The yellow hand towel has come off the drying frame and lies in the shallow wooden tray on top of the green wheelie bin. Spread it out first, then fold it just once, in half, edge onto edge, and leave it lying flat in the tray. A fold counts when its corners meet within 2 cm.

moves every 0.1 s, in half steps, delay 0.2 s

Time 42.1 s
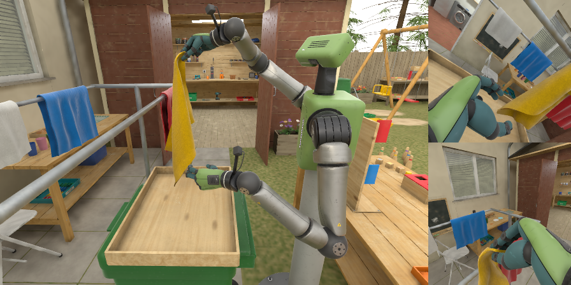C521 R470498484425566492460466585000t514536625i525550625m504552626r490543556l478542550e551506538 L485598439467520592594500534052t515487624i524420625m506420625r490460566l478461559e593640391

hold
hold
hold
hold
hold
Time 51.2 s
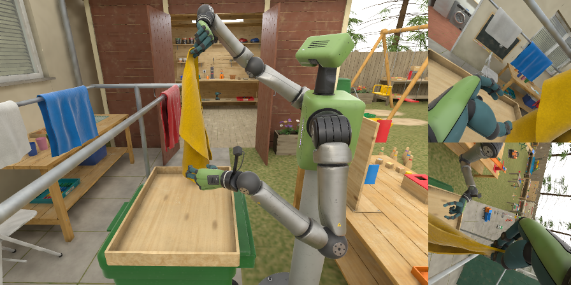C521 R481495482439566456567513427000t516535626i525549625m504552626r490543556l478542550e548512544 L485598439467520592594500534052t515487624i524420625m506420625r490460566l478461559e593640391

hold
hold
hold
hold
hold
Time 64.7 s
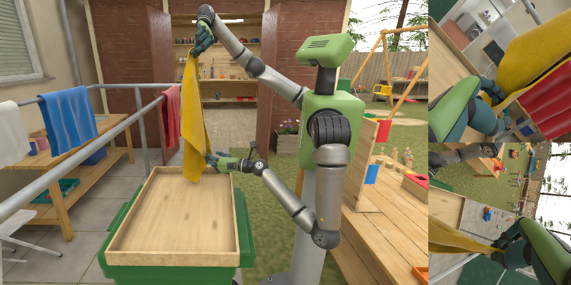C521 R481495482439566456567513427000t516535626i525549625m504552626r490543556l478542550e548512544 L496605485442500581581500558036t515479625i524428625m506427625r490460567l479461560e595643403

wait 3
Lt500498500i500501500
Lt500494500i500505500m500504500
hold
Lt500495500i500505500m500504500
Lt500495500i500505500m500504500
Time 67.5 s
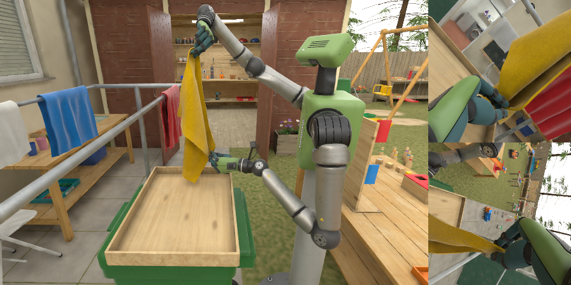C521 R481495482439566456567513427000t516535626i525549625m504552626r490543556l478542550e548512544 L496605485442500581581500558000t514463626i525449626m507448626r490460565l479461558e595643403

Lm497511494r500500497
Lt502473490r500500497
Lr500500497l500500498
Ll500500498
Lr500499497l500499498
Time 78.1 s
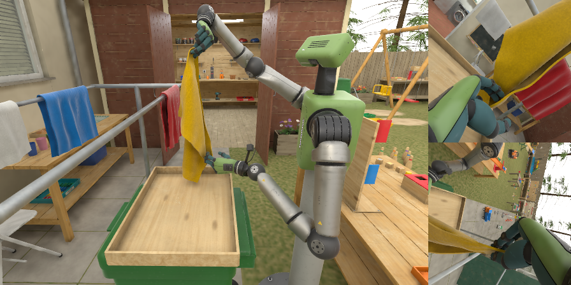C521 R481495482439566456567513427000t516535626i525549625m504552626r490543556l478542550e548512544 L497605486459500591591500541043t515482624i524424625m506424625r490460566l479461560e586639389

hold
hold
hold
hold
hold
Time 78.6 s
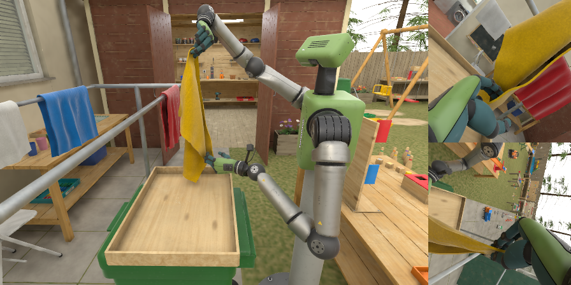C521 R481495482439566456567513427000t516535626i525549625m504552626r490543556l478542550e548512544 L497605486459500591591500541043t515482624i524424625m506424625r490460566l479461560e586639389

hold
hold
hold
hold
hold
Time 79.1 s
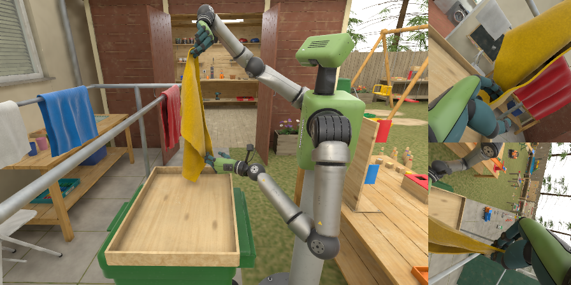C521 R481495482439566456567513427000t516535626i525549625m504552626r490543556l478542550e548512544 L497605486459500591591500541043t515482624i524424625m506424625r490460566l479461560e586639389

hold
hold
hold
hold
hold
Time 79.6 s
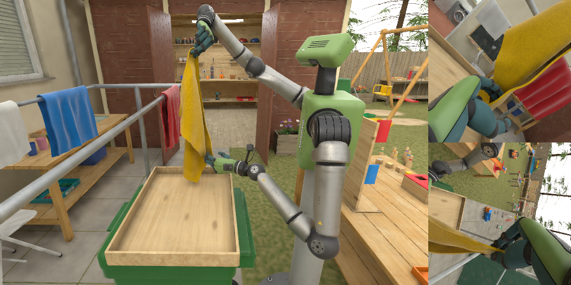C521 R481495482439566456567513427000t516535626i525549625m504552626r490543556l478542550e548512544 L497605486459500591591500541043t515482624i524424625m506424625r490460566l479461560e586639389

L498498499500498500500t500499500
L496498498500494500500t501494500i500502500m500503500r500500499l500500499e500504509
L496498500500492500500t500497500r500500499l500501500
L496500500500490500500t500495500i500505500m500505500r499500500
L496500500500490500500t500496500i500505500m500505500r500500501l500500501
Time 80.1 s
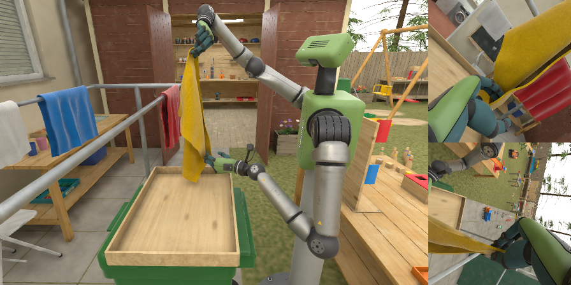C521 R481495482439566456567513427000t516535626i525549625m504552626r490543556l478542550e548512544 L496605486457500590590500543042t515481624i524424625m506424625r490460566l479461559e586639390

L494500499500490500500i500505500m500505500
L495500498500490500500t500497500i500505500m500505500
L496500498500492500500t500497500i500505500m500505500
L496500500500492500500t500497500i500505500m500505500
L494500499500490500500t500494500i500505500m500505500
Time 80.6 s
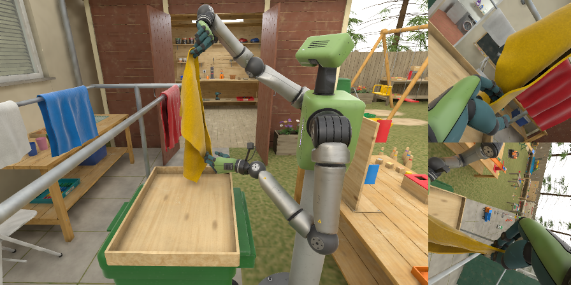C521 R481495482439566456567513427000t516535626i525549625m504552626r490543556l478542550e548512544 L495605485449500586586500551029t515475624i524431625m506432625r490460567l479461560e589642397

L496500500500490500500t500496500i500505500m500505500
L496500498500490500500t500496500i500505500m500505500e507504519
L496500498500492500500t500496500i500505500m500505500e500502511
L496500498500492500500t500496500i500505500m500504500e496502509
Lt500496500
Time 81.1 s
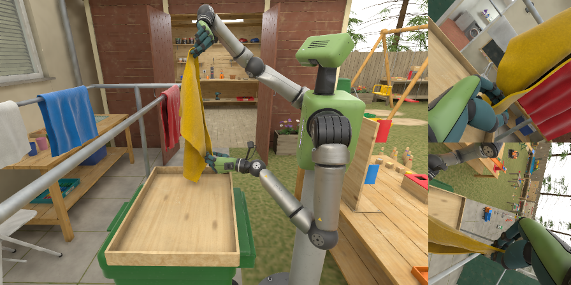C521 R481495482439566456567513427000t516535626i525549625m504552626r490543556l478542550e548512544 L493605485442500581581500558015t515469624i524439625m506440625r490460567l479461560e592643403

L498500499t500496500
Lt500495499i499503499m500503499r500500499l500500499
Lt501488496i499506498m500507497r500500497l500500497
Lt502482493i498510496m499511495l501500497
Lr500500497
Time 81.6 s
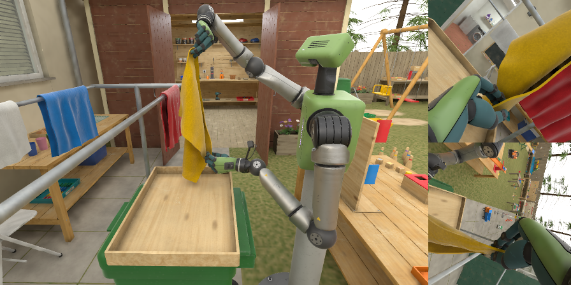C521 R481495482439566456567513427000t516535626i525549625m504552626r490543556l478542550e548512544 L493605484439500579579500561005t515463624i524444625m506444625r490460566l479461560e592644404

Lr500500497l501499497
Lt501483493r500500497
Lr500500497
Li498509497r500500497l500500498
Ll500500498
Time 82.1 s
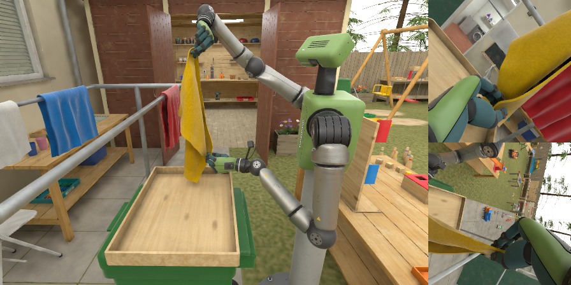C521 R481495482439566456567513427000t516535626i525549625m504552626r490543556l478542550e548512544 L493605484439500579579500561000t516461624i523446625m506448624r490460562l479460555e592644404

Lr500499497l500500498
Ll500499498
Lm500508497
Lt501482493r499499499
R501502503500502500500 L499498493l500499499
R502504505499508497500 L497496483i498509497r500499499
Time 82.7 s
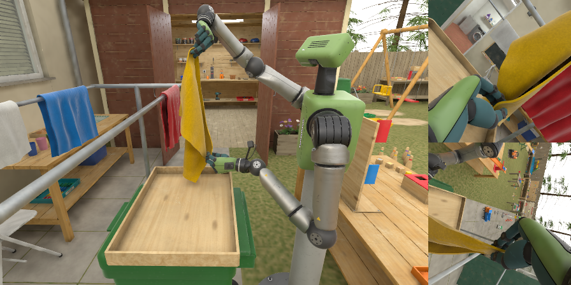C521 R481495482439566456567513427000t516535626i525549625m504552626r490543556l478542550e548512544 L493605484439500579579500561000t516462624i523446625m506448624r490459557l479459552e592644404

R502508510497518492500 L494492469500498500500r500499499
R503512512494524489500 L492490455m499508496
R504514515492528488500 L490490445500498500500t501481493i499510496r500499499e493486448
R503514517492532488500e510512555 L488488440
R503516517493534486500e515508553 L487488437500498500500
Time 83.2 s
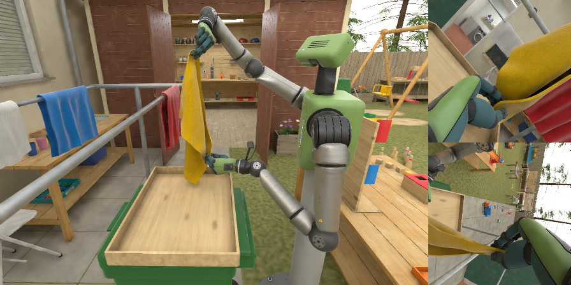C521 R481497484438568462559508419000t516535626i525549625m504552626r490543556l478542550e548515551 L491604478438500579579500562000t516462624i523447625m506449624r490458556l478458551e592642399

R505516518493532486500 L487488437
R505516518493532486500 L487488437500498500500
R503516519491534487500 L487486437
R505514518491534487500 L488488440500498500500t501481492e501470445
R505516518493532486500 L488488440e500466443
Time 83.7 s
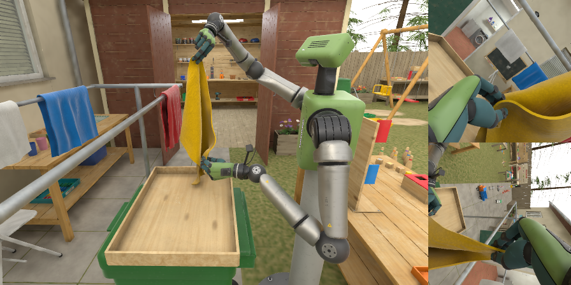C521 R482502489437574476532496405000t515535626i525549625m504552625r490543556l478542550e551517564 L488600461437500578578500563000t516462624i524447625m505450624r490457556l478458551e590636383

R504516515493532486500 L490486439495500496500
R505518513493532486500 L493482442490504493500
R508522512493530486500e522492525 L496480446484510493500
R508526510492530488500 L498476446478514490500
R508526506492530488500 L502474448473518488500
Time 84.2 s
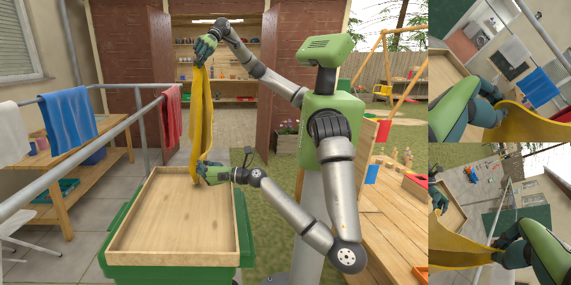C521 R484507494442581489500486401000t515535626i525549625m504552625r490543556l478542550e556517573 L485596444438504578578501562000t517462624i524447625m505450624r490457556l478458551e589624364

R508526506494530489500 L503474451471518487500
R508526506494530489500 L502472457473518488500e498358436
R510526507495530487500 L501470459473518488500e511392461
R510524507495528487500 L498470455473518488500e517424477
R508524506494528489500 L496470454474518488500e517446486
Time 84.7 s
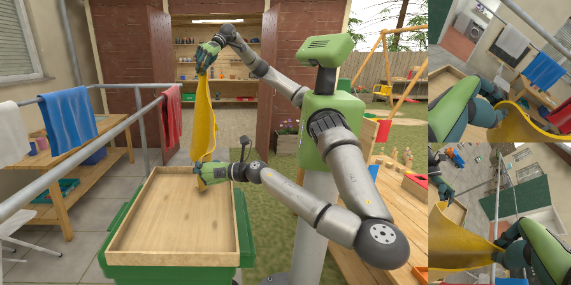C521 R486514496450587499470482406000t515535626i525549625m504552625r490543556l478542550e562515578 L486590431453530583588505548000t517462624i524447625m505450624r490457556l478458551e585586339

R507526508492528488500 L498468455474518488500e514466493
R508526506492530488500 L499468453473518488500e505488498
R508528506495530487500 L499470453470518489500e496500500
R510528507495530487500 L502470457470518489500e486504502
R511530505492530488500 L507468461470518489500e478502501
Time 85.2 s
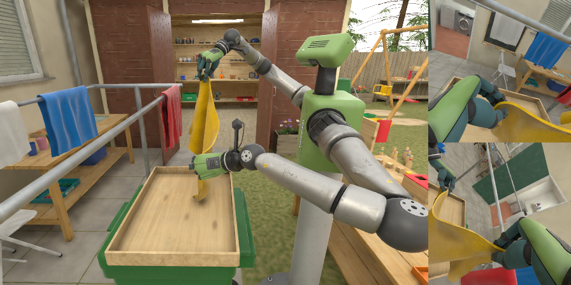C521 R489522498461592505444481419000t515535626i525549625m504551625r490543556l478542550e566512580 L487583418473556578595503531000t517462624i524447625m505450624r490457556l478458551e589573335

R513532501492532488500 L510464463469516490500e473498501
R515536496493532486500 L514464465467512491500e473490501
R517540492493534486500 L519460467464510492500
R514540493493534486500e504482486 L520458470465508495500
R517540492493532486500e502482486 L520460470465508495500
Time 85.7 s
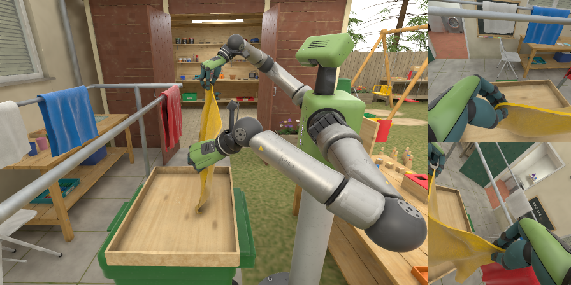C521 R493531499475597508421485441000t514535626i525549625m504551625r490543556l478542550e568509580 L490575407490578561599500515000t517462624i524447625m505450624r490457556l478458551e583573335

R517542492493532486500e500486485 L521460468464508492500
R517542492493534486500 L522460471463510494500
R516542494493534486500 L522460471465510495500
R516542494493532486500m501490495 L520460470465508495500
R516540494493532486500 L519462472466508493500
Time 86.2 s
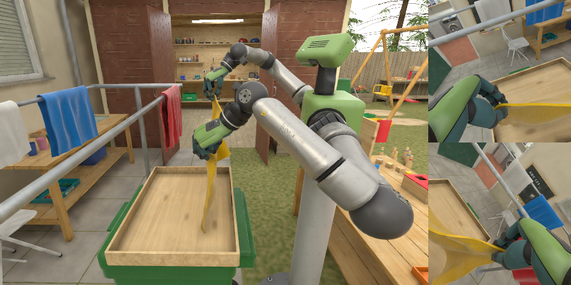C521 R497542497491599507405493469000t514535626i525549625m504551625r490543556l478542550e568505576 L497564397499595533600499507000t517462624i524447625m505450624r490457556l478458551e575566336

R516536494492528488500 L518466475469508495500
R511528494495522491500 L515474481476506496500
R508520497497516492500 L510482487484504497500
R504510500 L505492494490502498500
L501496498
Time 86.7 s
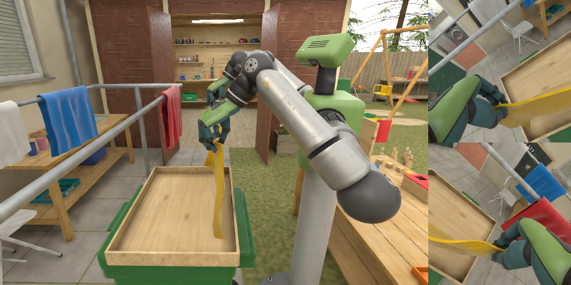C521 R502552495503600501400503496000t514535626i525549625m505551625r490543556l478542550e566504572 L502555389504600504600495501000t517462624i524447625m505451624r490457556l478458551e569558337

R500500500500500500500
hold
hold
hold
hold
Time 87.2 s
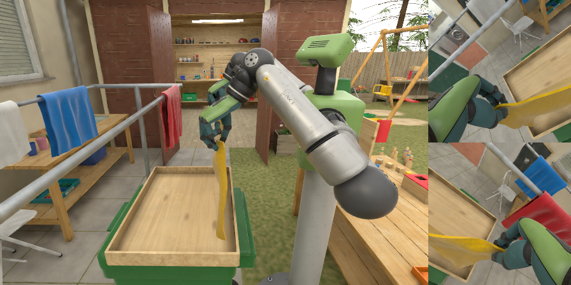C521 R502554495505600500400505500000t514535626i525549625m505551625r490543556l478542550e566504572 L503554388505600500600495500000t517462624i524447625m505451624r490457556l478458551e568557337

hold
hold
hold
hold
hold
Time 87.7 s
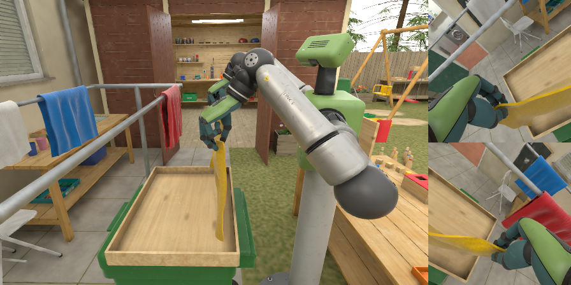C521 R502554495505600500400505500000t514535626i525549625m505551625r490543556l478542550e566504572 L503554388505600500600495500000t517462624i524447625m505451624r490457556l478458551e568557337

hold
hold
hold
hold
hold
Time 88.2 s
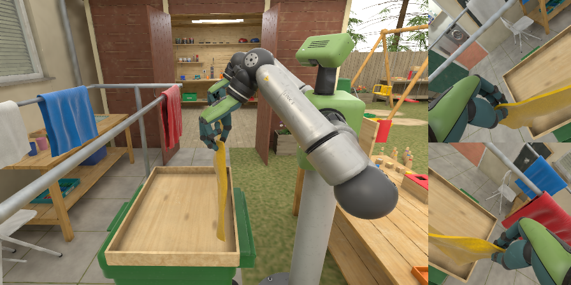C521 R502554495505600500400505500000t514535626i525549625m505551625r490543556l478542550e566504572 L503554388505600500600495500000t517462624i524447625m505451624r490457556l478458551e568557337

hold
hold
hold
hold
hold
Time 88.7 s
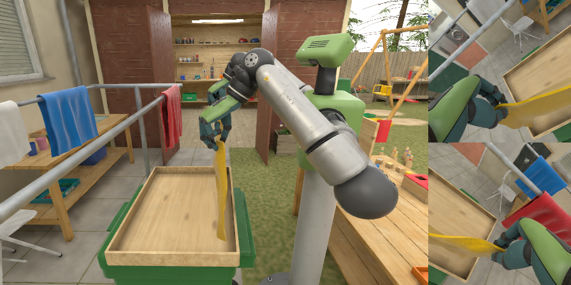C521 R502554495505600500400505500000t514535626i525549625m505551625r490543556l478542550e566504572 L503554388505600500600495500000t517462624i524447625m505451624r490457556l478458551e568557337

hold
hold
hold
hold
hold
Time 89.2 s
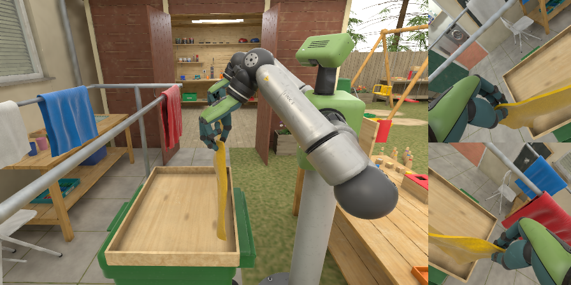C521 R502554495505600500400505500000t514535626i525549625m505551625r490543556l478542550e566504572 L503554388505600500600495500000t517462624i524447625m505451624r490457556l478458551e568557337

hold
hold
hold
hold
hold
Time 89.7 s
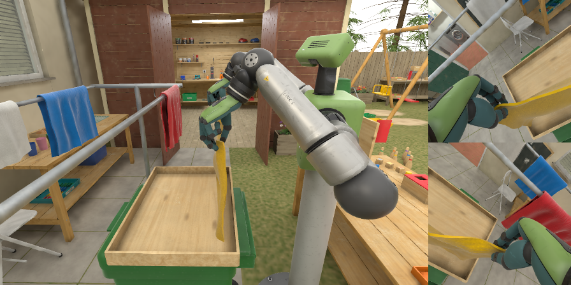C521 R502554495505600500400505500000t514535626i525549625m505551625r490543556l478542550e566504572 L503554388505600500600495500000t517462624i524447625m505451624r490457556l478458551e568557337

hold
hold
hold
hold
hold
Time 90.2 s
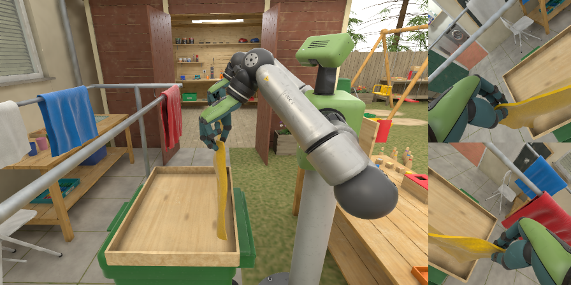C521 R502554495505600500400505500000t514535626i525549625m505551625r490543556l478542550e566504572 L503554388505600500600495500000t517462624i524447625m505451624r490457556l478458551e568557337

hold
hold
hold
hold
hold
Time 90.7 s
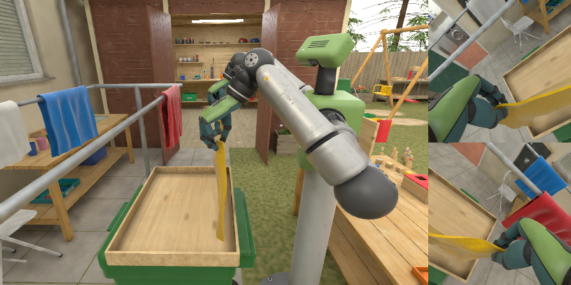C521 R502554495505600500400505500000t514535626i525549625m505551625r490543556l478542550e566504572 L503554388505600500600495500000t517462624i524447625m505451624r490457556l478458551e568557337

R513502501 L513502499
R529504500e515490507 L529506498
R550506501e523486513 L549508498
R570510501499502497500e527488519 L567512497501502498500
R581518501500502496500e528490521 L578518498
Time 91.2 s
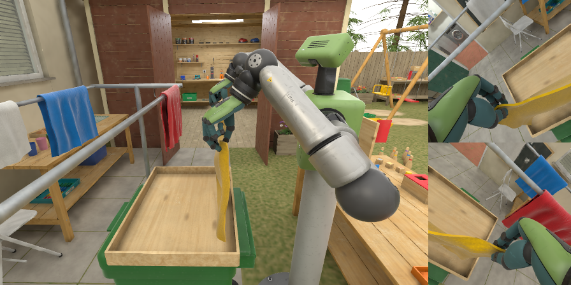C521 R505554495505600500400505499000t514535626i525549625m505551625r490543556l478542550e567504572 L506554388505600500600495500000t517462624i524447625m505451624r490457556l478458551e570558337

R576526502500500496500e523494517 L574526496500500496500
R556542501501500494500e509502513 L557542495500500491500
R535556500500500491500e493512506 L534554498500500491500
R503560499500500491500e477520498 L502558501500500491500
R471556500500500491500e468526492 L473556501500500491500
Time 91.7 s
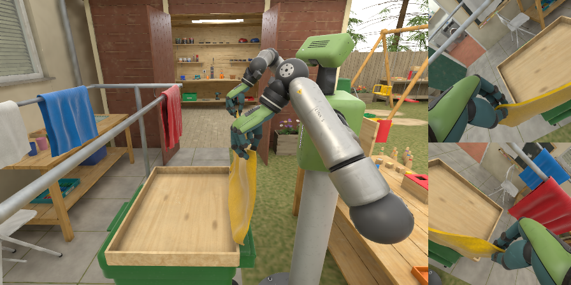C521 R524561496508600500400508500000t514535626i525549625m505551625r490543556l478542550e573502577 L524561387508600500600492500000t517462624i524447625m505451624r490457556l478458551e578570336

R443544500501500494500 L445544499
R428532500 L426532499
R420526501 L419526500500500500500
R416530501 L414530501
R414538501e462530476 L415538499
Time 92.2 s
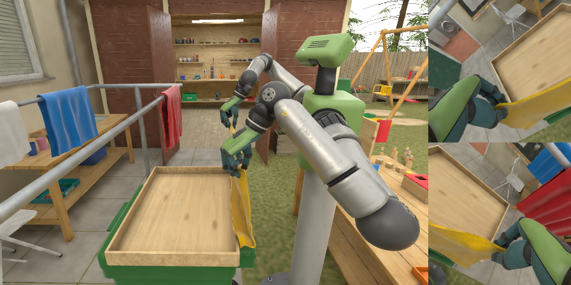C521 R516574495514599500401514500000t514535626i525549625m505551625r490543556l478542550e565508575 L515574387514599500599486500000t517462624i524447625m505451624r490457556l478458551e580572336

R417546500e463532475 L417544500
R419550500e461538476 L419550500
R420554501e461542474 L419554500
R420556501e462544472 L419556500
R421556499e463546470 L419556500
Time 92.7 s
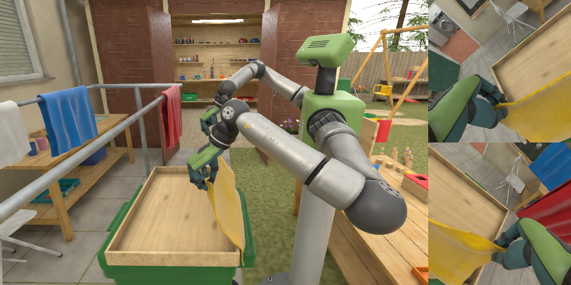C521 R493585496514599500401514500000t514535626i525549625m505551625r490543556l478542550e554518569 L493585387515599500599485500000t517462624i524447625m505451624r490457556l478458551e572563336

R423556500e465548466 L421554499
R425558501e466550465 L422554498
R430556499 L428556498e450454523
R435556499 L432558500
R441556500 L438552501e448456532
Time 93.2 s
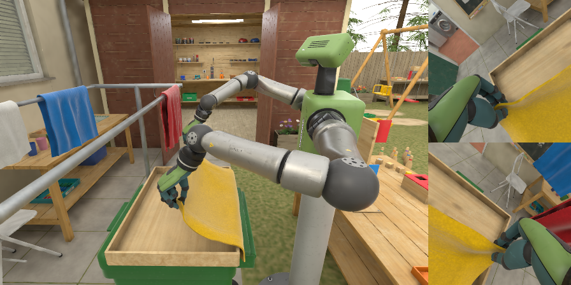C521 R471600496514599500401514500000t514535626i525549625m505551625r490543556l478542550e544531560 L471600387515599500599485500000t517462624i524447625m505451624r490457556l478458551e560553340

R445558501 L445558499e446458537
R445558499 L444556499e443462542
R445558499 L445556499e439470547
R445558499e484572453 L445558499e436476554
R445556499e488584449 L445556499e436484559
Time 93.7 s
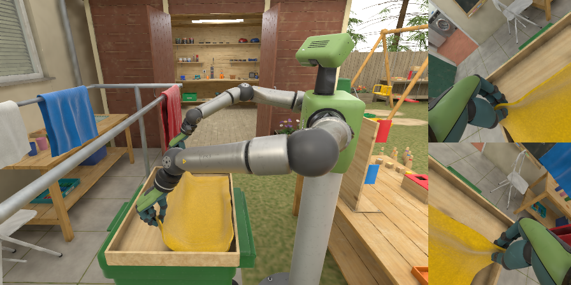C521 R455616496514599500401514500000t514535626i525549625m505551625r490543556l478542550e537546549 L455616387514599500599486499000t517462624i524447625m505451624r490457556l478458551e545541349

R450552499e495582438 L450552499e441492559
R456548500e500570428 L455546497e447500553
R467536500 L466534498e462506540
R480522500 L478520499e478506525
R492508499 L491508500
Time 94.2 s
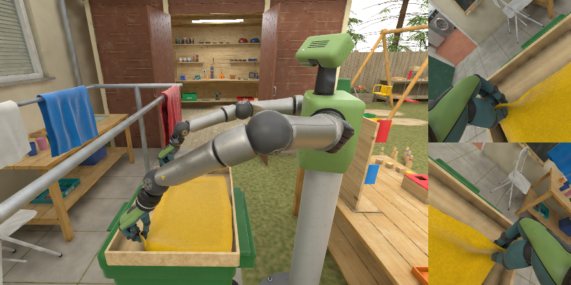C521 R441631496514599500401514500000t514535626i525549625m505551625r490543556l478542550e534566533 L441631387514599500599486499000t517462624i524447625m505451624r490457556l478458551e528538365

hold
R497500501
L500500500
hold
hold
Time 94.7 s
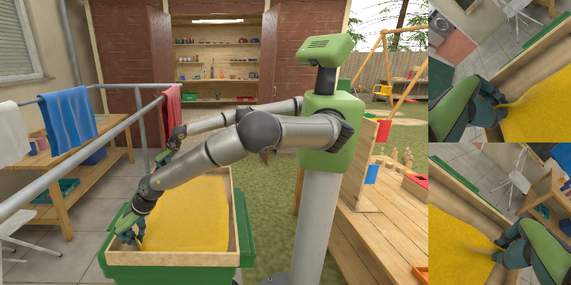C521 R438634496514599500401514500000t514535626i525549625m505551625r490543556l478542550e535569526 L438634387514599500599486499000t517462624i524447625m505451624r490457556l478458551e525539368

Rt503523491i497493497m500493496r500500501l500500501 Lt500484494i498506498m500503498r500500501l500500501
Rt502510496i499503500m501503499r500498503l501499503 Lt499496498i499497500m501494500r500501502l501501504
Rt501496498i499514501m501513500r500499505l501498507 Lt498508500i500488500m501485501r500502506l501502507
Rt501492499i500519501m501516501r500498508l501498507 Lt498512500i500487500m501484501r500502509l500502504
Rt501489500i499518499m500515501 Lt499514501i500487500m500485501
Rt500493500i500510498m500507500r500499504l500499503 Lt500508501i500494501m500493501l500500502
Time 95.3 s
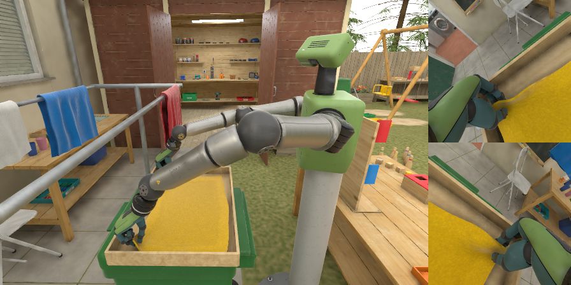C521 R438634496514599500401514500007t514535624i524555627m506558624r490542560l479540555e535569525 L438634387514599500599486499008t516464623i524441625m506442624r490459560l479460556e525539368

Ri500503499m500502500 Lt500503500i500498500
Rm500499500r500500501l500500501
Lm500501500l500500501
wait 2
Rt500499500i500501500m500502500 L500498500t500501500i500499500m500499500l501501501
R500492500t500493500i500507500m500507500 L498490499t500507500i500493500m500493500
R498480499t500492500i500508500m500508500 L498480499t500508500i500492500m500492500
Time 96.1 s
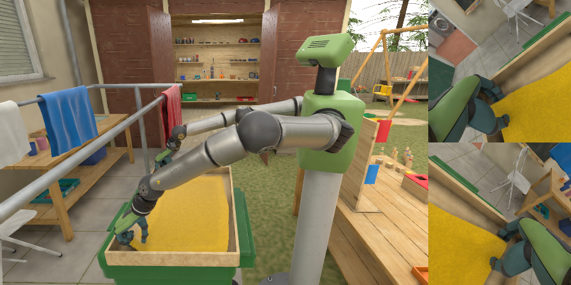C521 R438634496514599500401514500027t515526624i524568625m506568625r490541566l478539560e535569525 L438634387514599500599486499027t515474624i524432625m506432625r490460566l478460559e525539368

R500466500 L500466500
R507458499t500498500i500502500m500502500 L506458501499500502500t500502500i500499500m500498500
R524462500501500503500t500494500i500505500m500505500 L524460500500500504500t500505500i500495500m500495500
R540470498499500506500t500489500i500510500m500510500e505486595 L543470502500500504500t500510500i500490500m500490500
R560480499499500508500t500486500i500514500m500514500e513502607 L563480502499500506500t500514500i500486500m500486500
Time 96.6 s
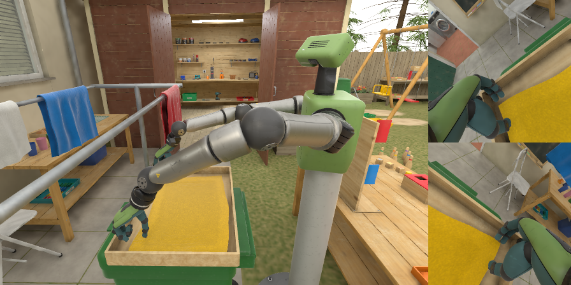C521 R438627496514599500401514500042t515518624i524575625m506576625r490541566l478539560e534565529 L438627387513599500599487499042t515482624i524425625m506425625r490460566l479461560e528535367

R576490497500500509500e519502603 L578490502500500509500
R588498496500498509500e522494591 L587498502500500509500
R588500494500498509500e523490576 L589502503500500509500
R577502495499500508500e520492557 L576502506500500509500
R557502495500500504500 L553500504
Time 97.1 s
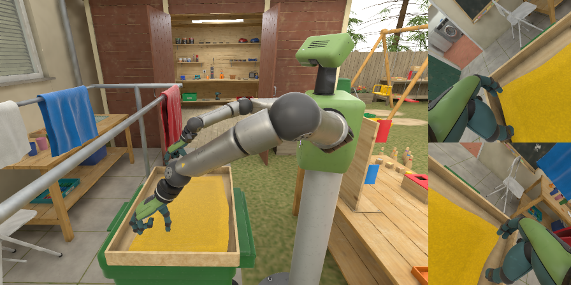C521 R457622495504600500400504500071t514504624i524590625m506590625r490541566l478539560e539563560 L457622387504600500600496500070t515496624i524411625m506410625r490460566l479461560e546528353

R532502497501498503500 L530500501499500502500
R513502499
L504502500500500500500
hold
hold
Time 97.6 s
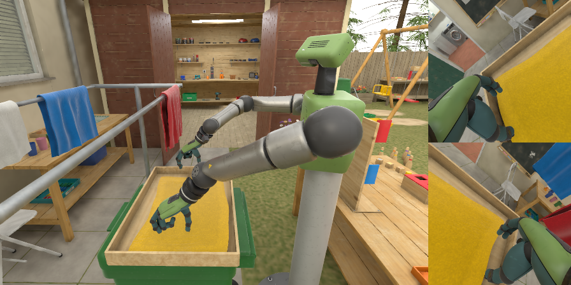C521 R468622495499600500400499500071t515504624i524590625m506590625r490541566l478539560e541562565 L468622388500600500600500500071t515496624i524411625m506410625r490460566l479461560e554532347

R501510494t501502500i500498500 L501510498t500497500i500501500
R500522489t501508501i500496501m500497500 L502522496t501492501i499504501m500503500
R501538483t500504500m500498500 L503538493t500497500i500503500m500502500
R502548481t500505500i500497500m500498500 L506548492501500503500t500495500m500502500
R503548484t500511500i499494500m500495500r500500498l501500498 L505548494t500490499i500505499m500505499r500500498l500499498
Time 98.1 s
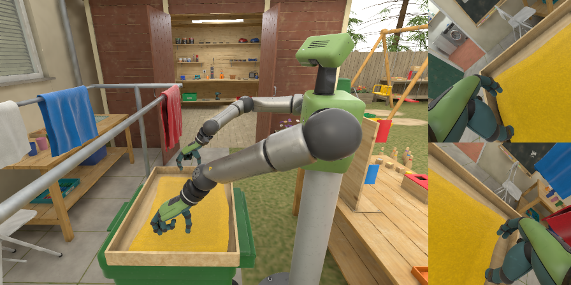C521 R468625493500600500400500500068t515506624i524588625m506590625r490541566l478539560e541563564 L468625388500600500600500500067t515494624i524412625m506410625r490460566l479461560e554534346

R502544490499502502500t500499500i500500499m500498500r500500501l501500500 L503544497t500501500i500501500m500502500r500500501l500499500
R499532497i500501500 L502532501i500499500r500500501l500500501
R500520500500500500500t500493500l500500501e500504496 L500518500
R501506498 L500506500i500499500
L500502500
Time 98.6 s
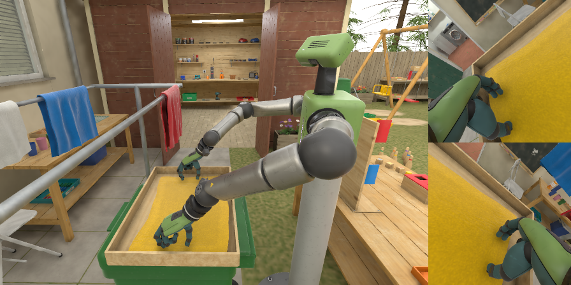C521 R468636490500600500400500501059t515511625i524585625m506585625r490541566l479539559e540571561 L469636387499600500600501500059t515489624i524415625m506415625r490460566l479460559e552542345

R500500500
hold
L500500500
R500502500 L500502500
R500506500 L500506500
R500508500 L500508500
R500506500 L500506500
